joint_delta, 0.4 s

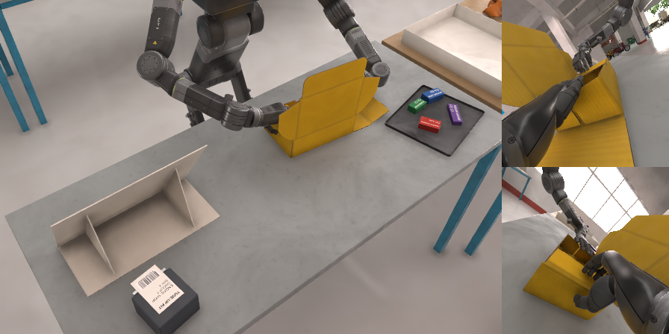R joints 38 38 -48 75 116 -59 -82, 469 -119 82, 6 46 -89, 10 88 46, 48, tips 15 16 124, 21 78 126, 4 79 125, -12 76 122, -27 78 109. L joints 32 26 -37 53 119 -70 -95, 469 118 14, -1 -60 -80, -19 79 -59, 27, tips 50 -106 74, 26 -141 100, 4 -153 102, -18 -145 97, -41 -128 78. Torso joints 394. Base. Camera 1361 -866 1117, -56 39 -73, 56 83 1

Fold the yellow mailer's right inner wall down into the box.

R567494398523379534627497t500501500i500498500m500498500r500501500l500501500 L497495500485500496488501t499501502i500498497m500500500r500501501l500500498 T499 B500500500
